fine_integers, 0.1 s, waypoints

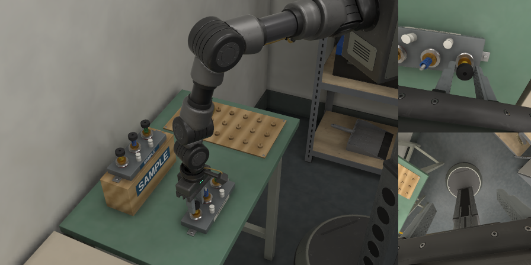R 306 -81 478, 0 0 -100, 0 -100 0, 110. L 9 708 68, 0 0 -100, -58 82 0, 34. Base. Camera -889 999 1125, 72 -26 -64, -37 -93 -5
30555,-8127,47829,-31415,-3,2,11000,897,70771,6779,-9541,29898,-38,3370,0,0,0

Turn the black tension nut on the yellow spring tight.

30544,-8140,47819,-31421,-10,1,11000,847,70831,6826,-13932,28147,-56,3369,50,18,-1
